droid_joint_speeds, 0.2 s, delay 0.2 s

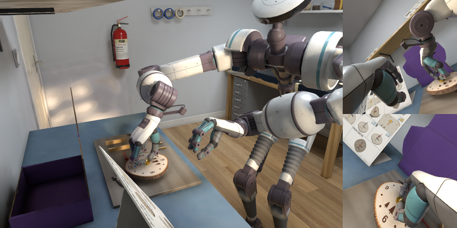R joints 101 44 -74 107 45 -78 63, 794 -129 51, 0 0 -100, 100 0 0, 8, tips 23 38 134, 28 76 136, 9 56 79. L joints -52 143 54 132 -20 -91 116, 702 37 126, 81 -10 -58, -57 8 -82, 31, tips 21 -32 153, 30 -83 155, 6 -84 154. Torso joints 386. Base. Camera 1281 524 551, -64 -67 -37, -72 70 -2

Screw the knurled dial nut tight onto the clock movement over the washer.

[-0.01, -0.03, 0.01, 0.00, -0.06, -0.13, 0.17, 1.00, 0.000, 0.000, 0.000, 0.000, 0.000, 0.000, 0.000, 0.000, 0.000, 0.00, 0.00, 0.00, 0.00, 0.00, 0.00, 0.00, 0.74, 0.000, 0.000, 0.000, 0.000, 0.000, 0.000, 0.000, 0.000, 0.000, -0.001, 0.000, 0.000, 0.00]
